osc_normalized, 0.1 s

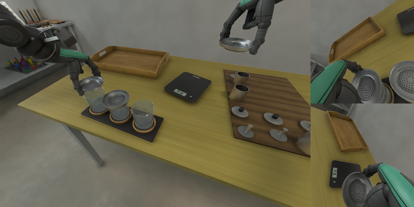R 597 -229 416, 0 0 -100, 94 34 0, 85, tips 16 -3 124, 24 97 125, 6 96 125, -10 43 56, -22 42 51. L 595 232 285, 0 -5 -100, -98 17 -1, 85, tips 16 2 124, 23 -99 126, 6 -98 126, -10 -43 56, -22 -42 51. Base. Head 0 24. Camera 240 0 523, 72 0 -69, 0 -100 0

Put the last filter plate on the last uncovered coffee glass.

[0.000, 0.000, 0.000, 0.000, 0.000, 0.000, -0.45, 0.000, 0.000, 0.000, 0.000, 0.000, 0.000, 0.000, 0.000, 0.000, 0.000, 0.000, 0.000, 0.000, 0.000, 0.000, -0.012, -0.005, -0.032, 0.014, 0.000, 0.000, -0.47, -0.006, 0.001, 0.000, 0.000, 0.000, 0.000, 0.000, 0.000, 0.000, 0.000, 0.000, 0.000, 0.000, 0.000, 0.000, 0.000, 0.000, 0.000, 0.000, 0.000]
